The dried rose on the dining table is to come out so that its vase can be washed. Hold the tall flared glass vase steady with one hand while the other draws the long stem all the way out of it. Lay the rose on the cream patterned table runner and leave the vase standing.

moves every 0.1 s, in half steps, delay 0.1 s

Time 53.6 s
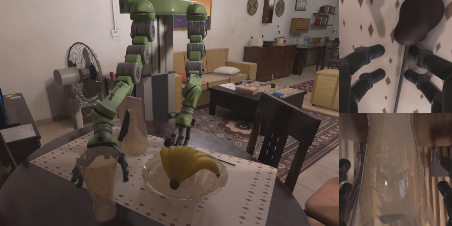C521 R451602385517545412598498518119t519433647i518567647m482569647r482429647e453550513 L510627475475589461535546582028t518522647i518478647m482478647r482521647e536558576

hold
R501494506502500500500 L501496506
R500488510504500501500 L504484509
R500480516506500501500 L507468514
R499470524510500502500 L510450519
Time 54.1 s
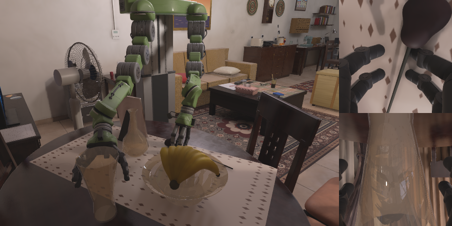C521 R451601385517546413598498518122t519431647i518569647m482569647r482432647e453550513 L510627476475589461535546582028t518522647i518478647m482478647r482522647e536559577

R497460532514500503500e500484516 L511438523e504508509
R493450539514500503500e499480522 L513426523e506512512
R492444543514500503500 L512416521
R491436549516500502500 L510422519500502500500
R491426551516500502500 L506428512
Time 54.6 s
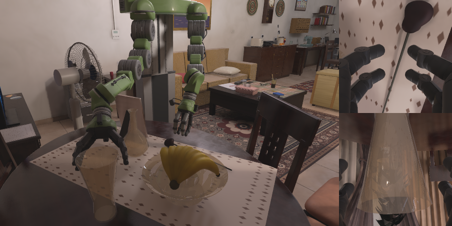C521 R450592393515556418598499517122t519431647i518569647m482569647r482432647e454548520 L513610481475588461535546581028t518522647i518478647m482478647r482522647e538564582

R490426553516500504500 L504444509
R493428552514498503500 L503456507
R494436546512498503500 L503474505
R494446538510498502500
R495458530508500502500
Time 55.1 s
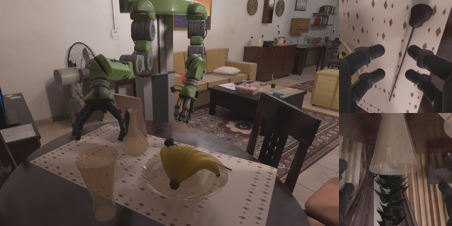C521 R447574406514566426599499517122t519431647i518569647m482569647r482432647e454543528 L514597482475588461536546581028t518522647i518478647m482478647r482522647e539562581

R497468522506500499500
R499480514
L499498504
hold
hold
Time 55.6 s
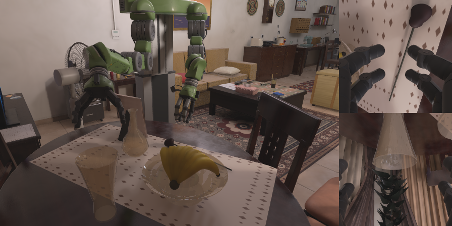C521 R446568411513569429599498517122t519431647i518569647m482569647r482432647e454540530 L514597482475588461536546581028t518522647i518478647m482478647r482522647e539562581

hold
hold
hold
hold
hold
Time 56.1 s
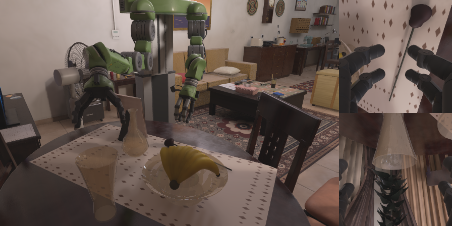C521 R446568411513569429599498517122t519431647i518569647m482569647r482432647e454540530 L514597482475588461536546581028t518522647i518478647m482478647r482522647e539562581

hold
hold
hold
hold
hold
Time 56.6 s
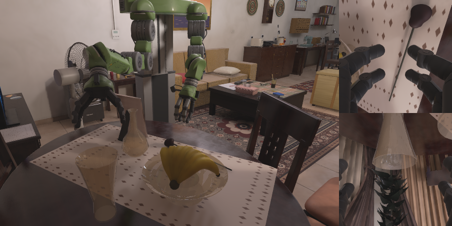C521 R446568411513569429599498517122t519431647i518569647m482569647r482432647e454540530 L514597482475588461536546581028t518522647i518478647m482478647r482522647e539562581

done
